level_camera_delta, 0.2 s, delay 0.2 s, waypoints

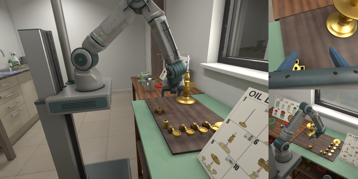R 198 307 771, 5 79 61, 100 0 -8, 81. Base. Camera 422, -2 32 95, 100 6 0

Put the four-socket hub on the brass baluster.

R433542470494505501499 B500500500
